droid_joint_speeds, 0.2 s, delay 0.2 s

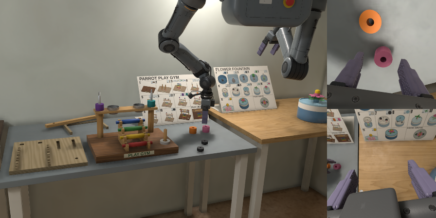R joints -6 -8 6 139 22 -107 -48, 408 -258 435, 47 17 -87, 34 -94 0, 94. L joints 43 19 -94 72 -54 -34 23, 355 91 72, 0 0 -100, 94 -34 0, 64. Torso joints 739. Base. Camera -1279 653 615, 94 -19 -28, -19 -98 3

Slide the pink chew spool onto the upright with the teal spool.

[0.00, 0.00, 0.00, 0.00, 0.00, 0.00, 0.00, 0.00, 0.00, 0.00, 0.00, 0.00, 0.00, 0.00, 0.00, 0.32, 0.000, 0.000, 0.000, 0.00]
